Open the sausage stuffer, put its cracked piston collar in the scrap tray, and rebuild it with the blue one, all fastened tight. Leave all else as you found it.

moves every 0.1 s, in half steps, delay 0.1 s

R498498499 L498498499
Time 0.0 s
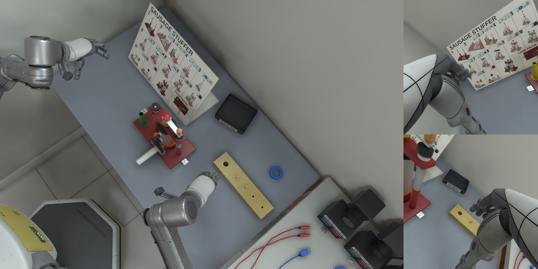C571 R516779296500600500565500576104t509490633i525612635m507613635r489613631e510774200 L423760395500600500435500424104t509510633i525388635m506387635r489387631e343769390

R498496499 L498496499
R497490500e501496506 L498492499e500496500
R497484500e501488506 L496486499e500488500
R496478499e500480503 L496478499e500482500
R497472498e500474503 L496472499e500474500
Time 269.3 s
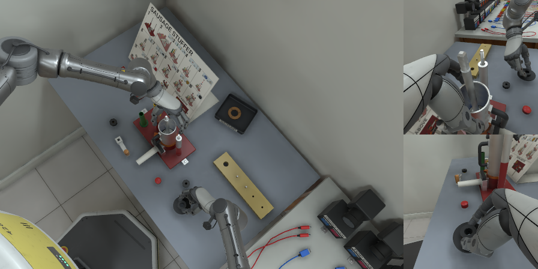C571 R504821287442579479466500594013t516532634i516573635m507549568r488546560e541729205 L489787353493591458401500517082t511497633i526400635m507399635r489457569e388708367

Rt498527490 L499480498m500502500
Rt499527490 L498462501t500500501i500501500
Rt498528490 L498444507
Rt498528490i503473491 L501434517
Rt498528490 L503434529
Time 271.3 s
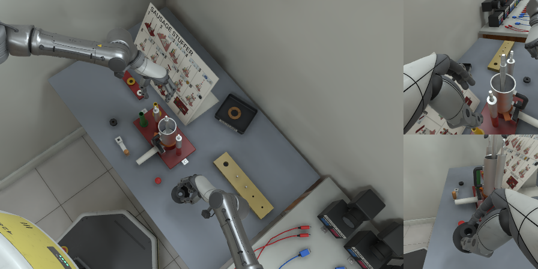C571 R502801296442579481470500595013t515532634i516573635m507549568r488546560e549718207 L477772376500594467400499497056t513485634i525414635m507413635r489457571e373693373

R489402543t499528490e524450525 L445558562515470503500t500500499i500501500m500501500r501500500
R489402543501504502500t499528490e522450526 L449566557514472504500t500501500i500499500r500500501
R489404543501506502500t499528490 L452570554515474505500t500503500r500500501
R488404544500506500500t499528490 L453574553515472505500
R486406549498504501500t499528490 L455574552517472504500
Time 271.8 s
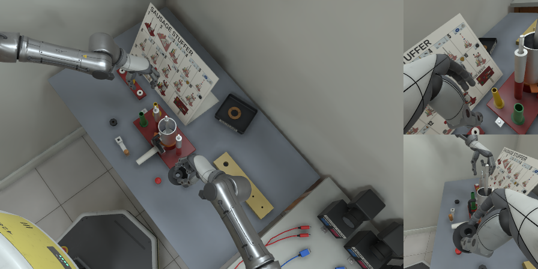C571 R500776308441579484474500597013t515532634i516573635m507549568r488546560e556703213 L463789394503598480404497471053t513484634i525415635m507415635r489457572e363698371

R484412558501504502500t499528490 L455576552517472504500
R482422568501506502500t499528490e501466560 L453576553515472505500
R479434578500506500500t499528490 L456576553514472504500
R479450589500506500500t499528490 L457572552514474504500
R478464595500506500500t499528490 L461566546514476504500
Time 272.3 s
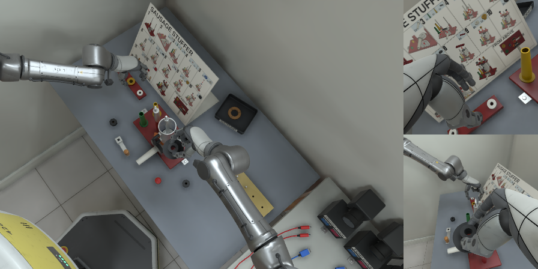C571 R495755326440579487479500598013t515532634i516573635m507549568r488546560e557693225 L451809409502600492415498448053t513484634i525415635m507415635r489457572e360714364

R477476593501506502500t499528490 L467554536514480504500
R479488586503506500500t499528490 L477538522510486502500
R482496568502504499500t499528490 L486520512507492502500
R488498547t499528490e475502550 L494506502
R494498526502502499500t499528490 L500500497
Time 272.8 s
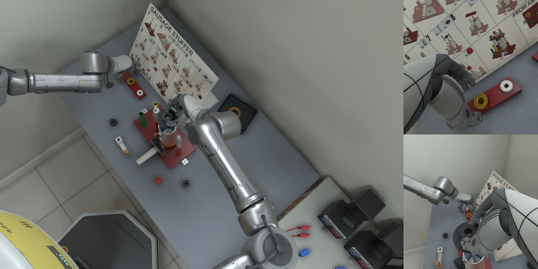C571 R490751349439578488482501598013t515532634i516573635m507549568r488546560e550693245 L444820417500600500422500437053t513484634i525415635m507415635r489457572e361726356

Rt499528490
Rt498521493i503480494
Rt497513496i502488497
Rt497513496
Rt497513496
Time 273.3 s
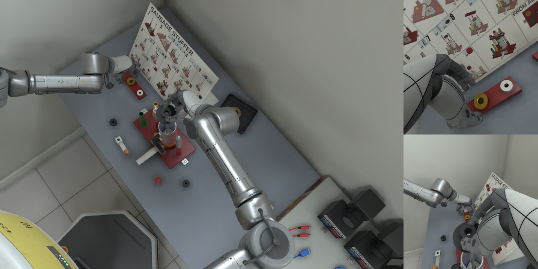C571 R489751352439579489483500599014t515531634i517574635m507549568r488546560e548693249 L445820417500600500422500437053t513484634i525415635m507415635r489457572e362727356

Rt497513496
Rt497513496 L502496496
Rt497513496
Rt497513496
Rt497513496
Rt497513496
R499500496t497513497
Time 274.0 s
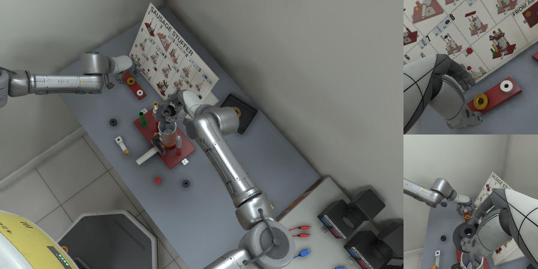C571 R489751352439579489483500599014t515531634i517574635m507549568r488546560e548693249 L445820417500600500422500437053t513484634i525415635m507415635r489457572e362727356

R499508496t497513497
R499518496t498513497
R499526496t498514496i501488497
R499528496t498514496
R499530496t498514496
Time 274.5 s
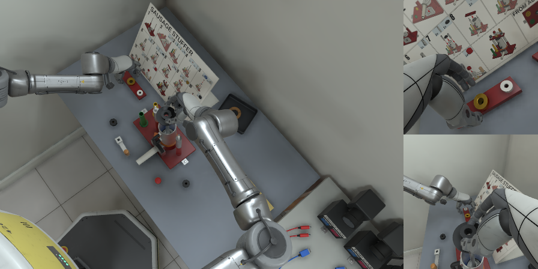C571 R489756352439579489483500599014t515531634i517574635m507549568r488546560e547695249 L445820417500600500422500437053t513484634i525415635m507415635r489457572e362727356

R500530497t498514496
R500530497t498514496
R500530497t498514496
R499538496t498514496
R500546494t498514496e484526506
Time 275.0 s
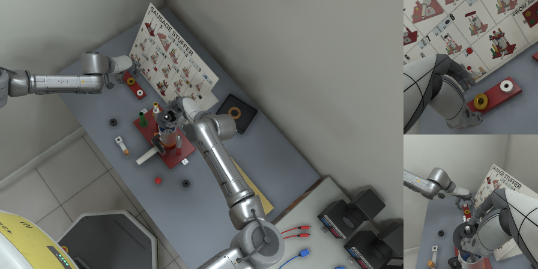C571 R489765352439579489483500599014t515531634i517574635m507549568r488546560e545701249 L445820417500600500422500437053t513484634i525415635m507415635r489457572e362727356

R499546496t498514496
R500540497t498513496
R500528497t498513496
R500518497t498513496
R499516496t498513496
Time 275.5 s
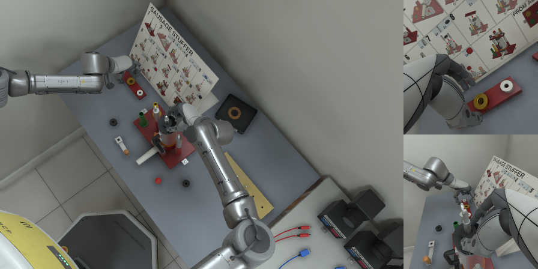C571 R489775352439579489483500599014t515531634i517574635m507549568r488546560e541707250 L445820417500600500422500437053t513484634i525415635m507415635r489457572e362727356

R499516496t498513496
R500514497t498513496
R500512497t498510498i501491498
R499508496t499503499i500497499
R499502496t500499500i500501500
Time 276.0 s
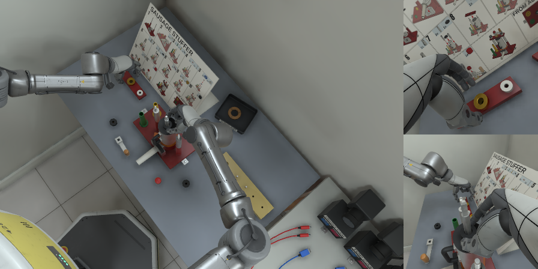C571 R489780352439579489483500599014t515531634i516574635m507549568r488546560e539710250 L445820417500600500422500437053t513484634i525415635m507415635r489457572e362727356

hold
Rt500498500
Ri500501500
Rt499496500i500503500
Rt498492501i500505500m500499504r500499503
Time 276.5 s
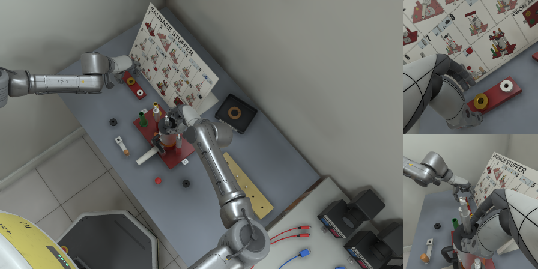C571 R489780352439579489483500599016t515530633i516576635m507549568r488546560e539711250 L445820417500600500422500437053t513484634i525415635m507415635r489457572e362727356

R499500496t498490501i500505500m500499506r500499506
Rt498489501i500503500m499500507r500499507
Rt498490501i500499500m499500507r501499506
R499500496t499491501m500500506r501499505
R500498494m500499505r501499504
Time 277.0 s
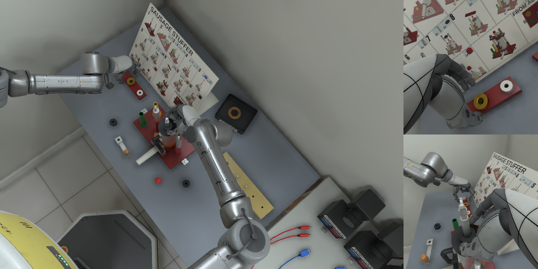C571 R489779352439579489483500599026t514522634i516581635m506548576r489545568e539710251 L445820417500600500422500437053t513484634i525415635m507415635r489457572e362727356

R500496494m500500502
R500492494m500500501
R507484496t500498500
R516476497m500500501
R526468499t500501500
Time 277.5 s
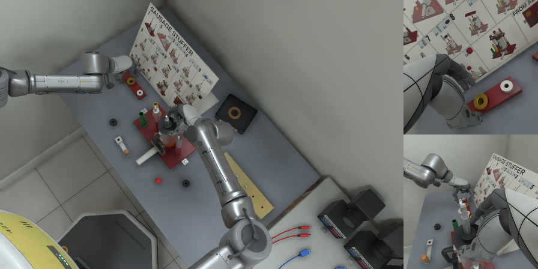C571 R490778352439579489483500599030t513518634i516580635m507547580r490544571e540710250 L445820417500600500422500437053t513484634i525415635m507415635r489457572e362727356

R530464501t500501500
R527466501t500502500
R520472499t501503500e505484506
R512482498
hold
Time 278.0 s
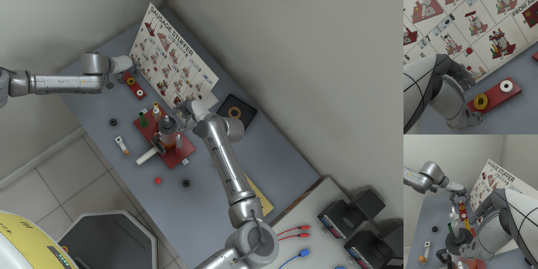C571 R497770353439579490483500599027t514520634i516580635m507547580r490544571e543705249 L445820417500600500422500437053t513484634i525415635m507415635r489457572e362727356

Rt500501500
R499498498t500501500
R500496497t501502500i500498500 L500500497
R500484494500502497500t500505499i500496499 L503510497
R501470489500506494500t501513498i501488498m500500497r500500498 L504522499
R502462472502510490500t500503500i500498500m500501500r500499500 L504534499
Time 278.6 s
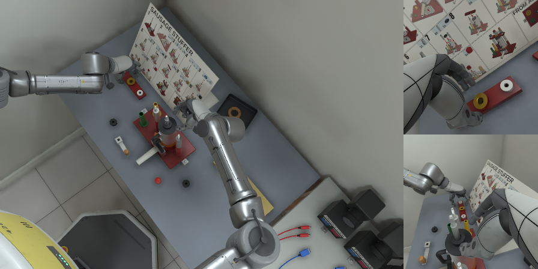C571 R497769353440579490484500599023t514523634i517578635m507547580r490544571e544704249 L445821417500600500422500437053t513484634i525415635m507415635r489457572e363727356

R505464451502512487500t499497501i499502501m500500501 L502538499500500500500
R509476424501514486500t499494501m500500502 L502534496
R509490403500514484500 L500526497t500498500i500502500m500502500
R509496393500516484500i500501500 L500514497t501495500i500505500m500505500
R509502390499516483500
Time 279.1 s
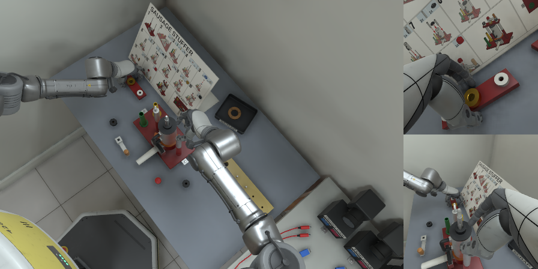C571 R499762339450586497495501600021t514525634i516577636m507547580r490543571e554693234 L446830418500600500422500437052t513483634i525415635m507415635r489457572e370731353

R510512392499518483500 Lt501496500i500505500m500505500
R511526396499518480500 L499498496t501496500i500505500m500505500
R510550410497520479500 Li500505500m500505500
R508570425496522477500 Lt500497500i500505500m500505500
R503590448493522477500 Lt500497500i500505500m500505500
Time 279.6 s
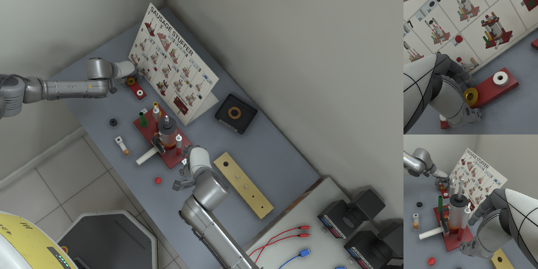C571 R503767312466594504512500599022t514524634i516578636m507547580r490543571e555705206 L446831417500600500422500437038t514477634i526423635m507423635r489457572e371732353

R500600469493520477500 Lt500501500i500505500m500499500
R498608486493518480500e449584499 Lt500495499i500502499m500502499r500500499
R498610494494516481500e447578508 Lt501483496i499506498m499507497r500500497
R496610498494516481500e441578514 Lt503472493i498511497m499513496
R495608497494516481500e436574515 Lt503472492i498513497m499513496r500500497
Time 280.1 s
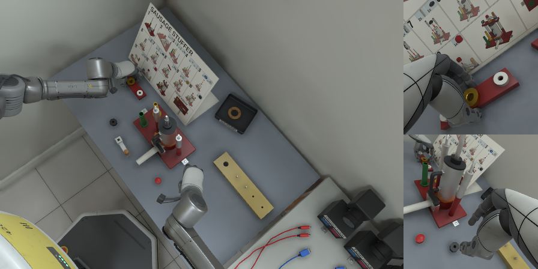C571 R504793305485599504529501596022t514524634i516578636m507547580r490543571e543727200 L446831417500600500422500437035t514477634i526426635m507425635r489457571e371732353

R495600497494516484500e439566515 L497484497t502472492m500513495r500500497
R496588498496514485500e443556517 L499470498t502473492i499514496m500514495r500500497
R499566498497510487500e456542513 L500460497t502473492r500500497
R500544497498508491500e469526510 L500458497t502473492r500500497
R500522497 L499472496t502472492r500499497
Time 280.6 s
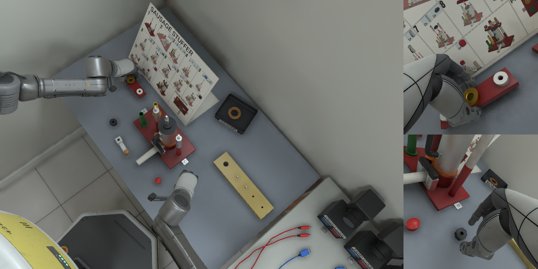C571 R504818305499600500542500591022t514524634i516578636m507547580r490543571e527743203 L446825417500600500422500437033t514475634i526426635m507426635r489456565e366729355

Lt502472492r500499497
Lt502472492r500499497
Lt502472492r500499498
Lt502472492
Lt502472492r500498499
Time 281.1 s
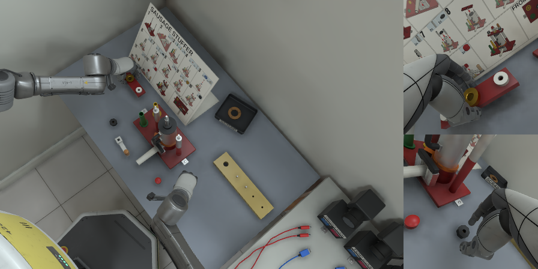C571 R504820305500600500543500590022t514524634i516578636m507547580r490543571e527744203 L446823417500600500422500437033t514475634i526426635m507426635r489455561e366728355

L502486493t502472492
L505474490t502472492
L510454484t502472492
L513434476t502472492
L517420470t502472492
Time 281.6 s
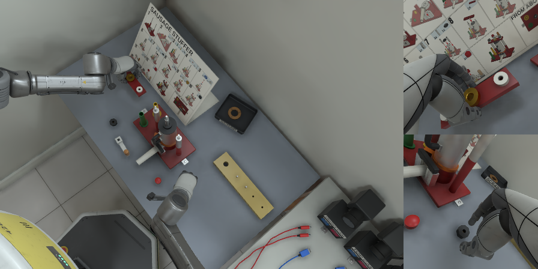C571 R504820305500600500543500590022t514524634i516578636m507547580r490543571e527744203 L447817415500600500422500437033t514475634i526426635m507426635r489453560e363727356

L518412469t502472492
L520410468t502472492e478462521
L521410466t502472491e485462523
L521412466t502472492e488462520
L520410468t502472492e491464521
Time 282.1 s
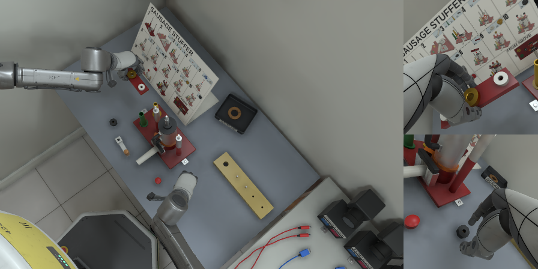C571 R504820305500600500543500590022t514524634i516578636m507547580r490543571e527744203 L452795407500600501423500437033t514475634i526426635m507426635r489453560e354719359

L520410468t502472492e496464520
L521410466t502472491e501464520
L522408468500498500500t502472491e504462520
L521412466t502472491e507462520
L524414464t502472492
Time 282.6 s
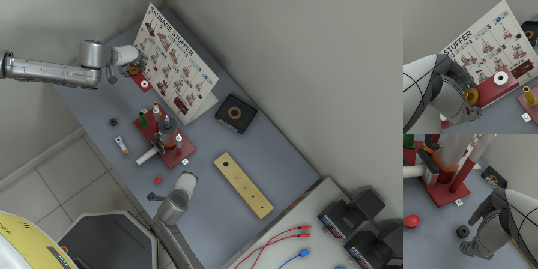C571 R504820305500600500543500590022t514524634i516578636m507547580r490543571e527744203 L457772399500600501423501436033t514475634i526426635m507426635r489453560e351710364

L526418457t502472492
L534426447t502472492
L539438438t502472492
L545452430t502472491
L548466427t502472491
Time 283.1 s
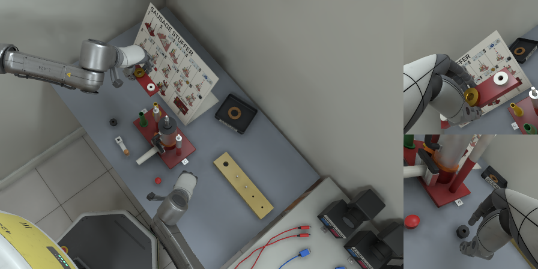C571 R504820305500600500543500590022t514524634i516578636m507547580r490543571e527744203 L466754386500600501423501436033t514475634i526426635m507426635r489453560e355704367

L550482423t502472491
L550492420t502472492i498513497e564524498
L551500418t502472492e566526494
L550504420t502472492e569530489
L547506423497498500500t502472492e569530486
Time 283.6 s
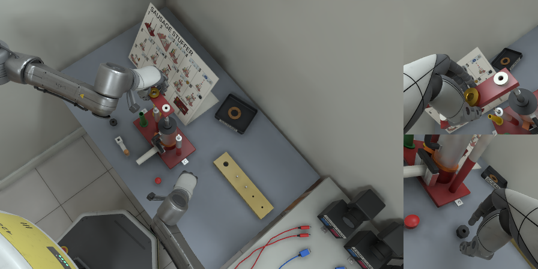C571 R504820305500600500543500590022t514524634i516578636m507547580r490543571e527744203 L479752366500600501423500436033t514475634i526426635m507426635r489453560e370710367

L544506428t502472492e565526484
L536508443500500500500t502472492e551520486
L521510463t502472491
L507508481t502472491
L500502494t502472491
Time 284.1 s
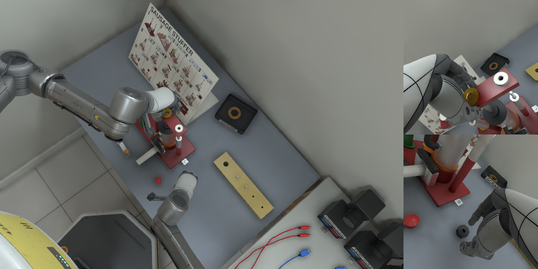C571 R504820304500600500543500590022t514524634i516578636m507547580r490543571e527744203 L489755352500600500424500435033t514475634i526426635m507426635r489453560e385716363

Lt502473492
Lt502473492
L497496497t502473492
L497498497t502473492
L496504498t502473492
L497508500t502473492
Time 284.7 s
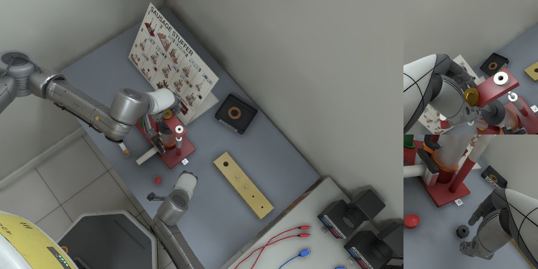C571 R504820304500600500543500590022t514524634i516578636m507547580r490543571e527744203 L489756352500600500424500436033t514475634i526426635m507426635r489453560e385717363

L497508500t502473492
L497506500t502473492
L496508498t502473492
L497508497t502473492
L499508498t502473492
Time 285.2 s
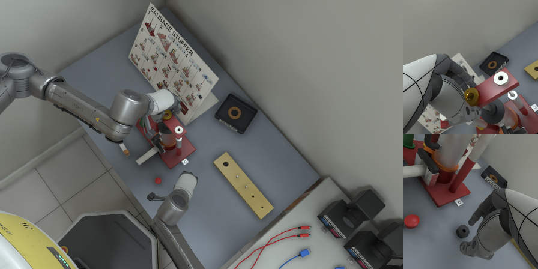C571 R504820304500600500543500590022t514524634i516578636m507547580r490543571e527744203 L488759352500600500423500436033t514475634i526426635m507426635r489453560e384719362

L499508498t502473492
L499508498t502473492
L499508498t502473492
L499508498t502473492
L497508497t502473492
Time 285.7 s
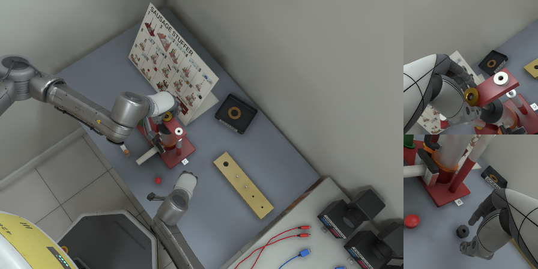C571 R504820304500600500543500590022t514524634i516578636m507547580r490543571e527744203 L488762352500600500424500436033t514475634i526426635m507426635r489453560e384720361

L497508497t502473492
L499508498t502473492
L499508498t502473492
L497508500t502473492
L499508498t502473492
